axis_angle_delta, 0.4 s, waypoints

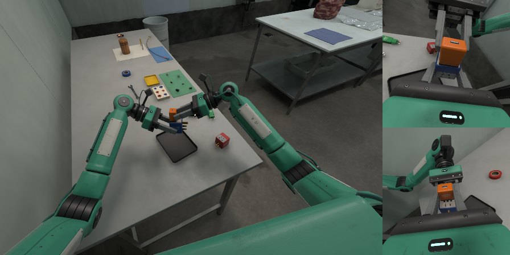R 613 -88 231, 10 92 -38, 94 -21 -26, 36. L 602 -69 173, -34 -84 -43, -94 25 25, 50. Camera 133 -21 692, 65 -17 -75, -25 -97 0

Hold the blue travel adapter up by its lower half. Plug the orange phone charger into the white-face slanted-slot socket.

right position: 0.3 -0.1 1.0; rotation: -0.93 0.25 0.25 1.3; gripper: 0.1
left position: 0.2 0.0 0.7; rotation: -0.98 0.09 0.18 0.8; gripper: 4.0
